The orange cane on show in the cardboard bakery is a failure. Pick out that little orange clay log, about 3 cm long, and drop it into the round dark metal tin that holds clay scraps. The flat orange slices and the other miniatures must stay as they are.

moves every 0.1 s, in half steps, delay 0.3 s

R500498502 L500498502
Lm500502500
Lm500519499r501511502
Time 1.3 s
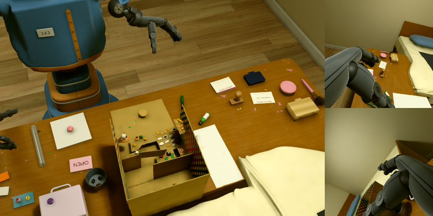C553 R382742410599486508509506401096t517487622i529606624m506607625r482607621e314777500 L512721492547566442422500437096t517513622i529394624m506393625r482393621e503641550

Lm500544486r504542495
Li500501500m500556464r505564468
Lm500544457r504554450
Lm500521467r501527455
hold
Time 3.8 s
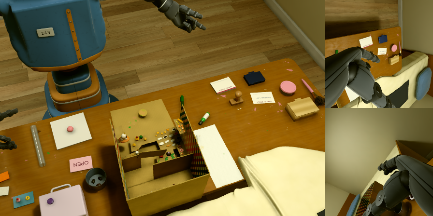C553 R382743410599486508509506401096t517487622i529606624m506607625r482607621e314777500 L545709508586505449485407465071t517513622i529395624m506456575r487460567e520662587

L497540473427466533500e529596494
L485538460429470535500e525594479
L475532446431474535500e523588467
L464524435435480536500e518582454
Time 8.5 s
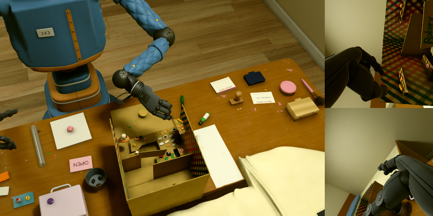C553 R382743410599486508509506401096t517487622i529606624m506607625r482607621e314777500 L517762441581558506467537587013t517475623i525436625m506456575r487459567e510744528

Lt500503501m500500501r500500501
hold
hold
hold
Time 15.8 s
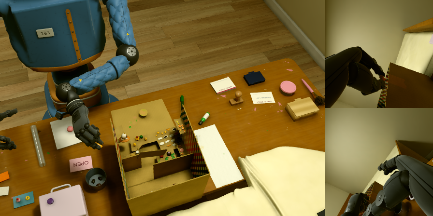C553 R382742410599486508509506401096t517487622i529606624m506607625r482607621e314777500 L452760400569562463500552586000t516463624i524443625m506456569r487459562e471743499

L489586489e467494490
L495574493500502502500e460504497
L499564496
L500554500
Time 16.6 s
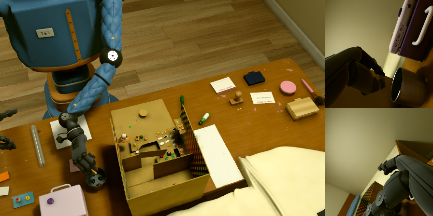C553 R382743409599486508509506401096t517487622i529606624m506607625r482607621e314777500 L446793394565564459504551586000t516463624i524443625m506456569r487459562e457746498

L501498504
hold
hold
L502496502
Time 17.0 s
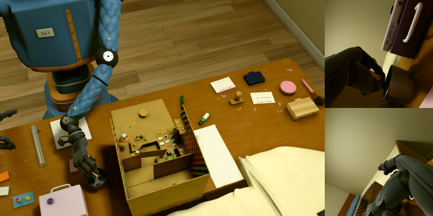C553 R382743409599486508509506401096t517487622i529606624m506607625r482607621e314777500 L446797394565564459504551586000t516463624i524443625m506456569r487459562e452747499

Lt501497499i500504499
Lt500499500i500501500
Lt500501500i500499500
L501494504t500501500i500499500
Lt500502500i500498500
L502496502t500503500i500498500
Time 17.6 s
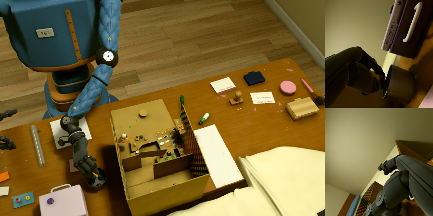C553 R382743409599486508509506401096t517487622i529606624m506607625r482607621e314777500 L446797394565564459504551586000t516463624i524442626m506456569r487459562e453747499

Lt500506500i500495500m500500501r500500501
Lt501508500i501493500m500500503r500501503
Lt501506500m500500504r500501504
Li500497499m500500504
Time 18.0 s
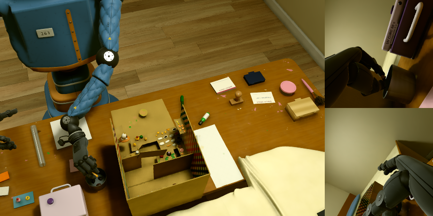C553 R382743410599486508509506401096t517487622i529606624m506607625r482607621e314777500 L446797394565564459504551586001t516466624i525440626m506456569r487459562e453747499

Lr500500502
hold
Lm500500501r500500501
L501494504
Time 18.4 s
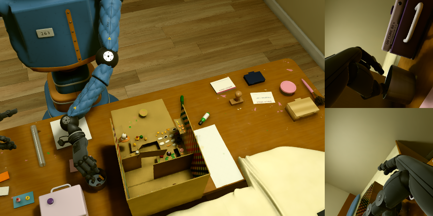C553 R382743409599486508509506401096t517487622i529606624m506607625r482607621e314777500 L446797394565564459504551586011t517472624i525434625m506456573r487460565e453747499

L501490504
L501478504
L499462506
L496446514
L493434521e545488498
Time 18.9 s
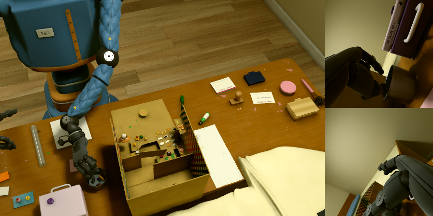C553 R382743409599486508509506401096t517487622i529606624m506607625r482607621e314777500 L446796394565564459504551586011t517473624i525434625m506456575r487460567e453747499

L489426535e551482495
L484424546e549482498
L483436554e540490503
L483446554
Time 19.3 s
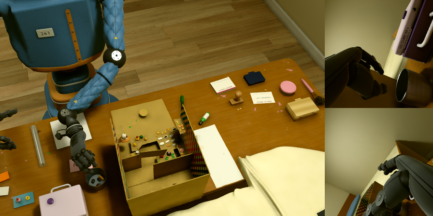C553 R382742409599486508509506401096t517487622i529606624m506607625r482607621e314777500 L445786397565564459504551586011t517473624i525434625m506456575r487460567e462746499

L485460550
L488470545
L489478537
L492482529
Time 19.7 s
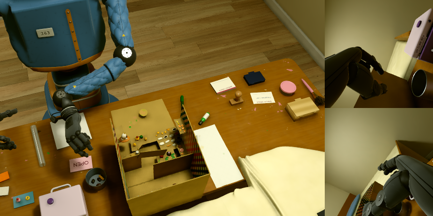C553 R382743410599486508509506401096t517487622i529606624m506607625r482607621e314777500 L442772407564564458504552586011t517473624i525434625m506456575r487460567e472744499

L496490518
hold
hold
hold
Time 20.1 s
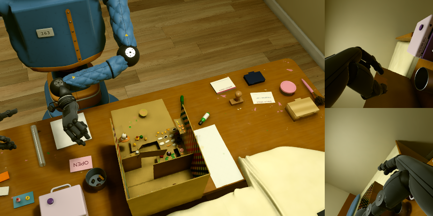C553 R382743410599486508509506401096t517487622i529606624m506607625r482607621e314777500 L439767415565564459504551586011t517473624i525434625m506456575r487460567e474745501

L500496502
hold
hold
hold
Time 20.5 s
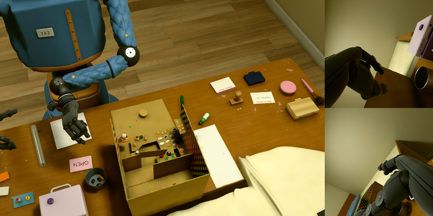C553 R382743409599486508509506401096t517487622i529606624m506607625r482607621e314777500 L439767416565564459504551586011t517473624i525434625m506456575r487460567e474745501

hold
hold
hold
hold
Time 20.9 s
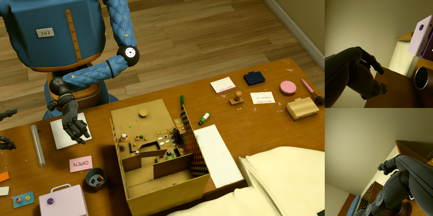C553 R382743410599486508509506401096t517487622i529606624m506607625r482607621e314777500 L439767415565564459504551586011t517473624i525434625m506456575r487460567e474745501

done
